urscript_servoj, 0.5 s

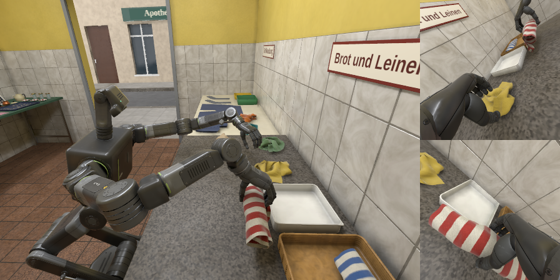R joints 122 44 -96 76 -98 71 -146, 664 -288 136, 0 0 -100, 100 -2 0, 61, tips 18 -2 124, 21 74 126, 4 73 126, -13 71 121, -28 69 109. L joints 96 27 -58 44 109 -62 -49, 742 158 111, 24 -35 -91, -51 75 -42, 50, tips 15 -14 125, 21 -80 126, 4 -79 126, -13 -80 121, -28 -82 109. Torso joints 170. Base. Camera 505 -837 604, 1 91 -41, 100 -3 -3
servoj([2.1216, 0.7744, -1.6800, 1.3190, -1.7092, 1.2334, -2.5453]) # right
rq_move(92) # right
set_thumb([0.018, -0.002, 0.124]) # right
set_index([0.021, 0.074, 0.126]) # right
set_middle([0.004, 0.073, 0.126]) # right
set_ring([-0.013, 0.071, 0.121]) # right
set_little([-0.028, 0.069, 0.109]) # right
servoj([1.6748, 0.4672, -1.0123, 0.7596, 1.9015, -1.0798, -0.8573]) # left
rq_move(122) # left
set_thumb([0.015, -0.014, 0.125]) # left
set_index([0.021, -0.080, 0.126]) # left
set_middle([0.004, -0.079, 0.126]) # left
set_ring([-0.013, -0.080, 0.121]) # left
set_little([-0.028, -0.082, 0.109]) # left
set_torso([0.170])
set_base([0.000, 0.000, 0.0000])

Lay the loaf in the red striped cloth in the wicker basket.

servoj([2.1212, 0.7722, -1.6802, 1.3157, -1.7086, 1.2341, -2.5471]) # right
rq_move(132) # right
set_thumb([0.016, 0.014, 0.125]) # right
set_index([0.021, 0.065, 0.125]) # right
set_middle([0.004, 0.068, 0.125]) # right
set_ring([-0.013, 0.069, 0.122]) # right
set_little([-0.028, 0.068, 0.109]) # right
servoj([1.6749, 0.4651, -1.0120, 0.7558, 1.9020, -1.0806, -0.8594]) # left
rq_move(121) # left
set_base([0.004, -0.011, 0.0008])
